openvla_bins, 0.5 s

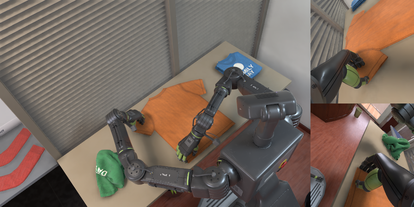R 167 260 1388, 12 60 79, -81 51 -27, 37, tips 15 21 124, 21 72 126, 4 73 125, -12 73 122, -27 75 109. L -91 120 1528, 11 60 79, -64 65 -40, 36, tips 15 -21 124, 21 -73 125, 4 -73 125, -12 -74 122, -28 -75 109. Base. Camera 1290, -12 -60 -79

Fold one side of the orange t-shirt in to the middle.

129 129 128 128 128 128 97 128 128 128 128 127 128 128 128 128 128 126 128 128 126 128 129 131 132 128 128 128 98 128 128 128 128 128 128 128 128 128 128 131 128 128 131 128 128 128 128
